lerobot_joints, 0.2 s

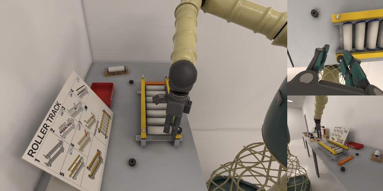R joints 103 18 73 122 -87 -72 102, 516 108 145, 1 1 -100, -1 -100 -1, 45. Torso joints 687. Base. Camera 467 578 665, 26 -73 -63, -93 -36 2
{"j1.pos": 102.9, "j2.pos": 18.2, "j3.pos": 72.9, "j4.pos": 121.5, "j5.pos": -86.8, "j6.pos": -72.4, "j7.pos": 101.8, "grip.pos": 40, "t1.pos": 687.0, "forward.pos": 0.0, "left.pos": 0.0, "turn_left.pos": 0.0}

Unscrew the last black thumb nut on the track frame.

{"j1.pos": 103.4, "j2.pos": 20.2, "j3.pos": 71.6, "j4.pos": 125.4, "j5.pos": -87.5, "j6.pos": -71.4, "j7.pos": 120.5, "grip.pos": 40, "t1.pos": 686.8, "forward.pos": 0.0, "left.pos": 0.0, "turn_left.pos": 0.0}
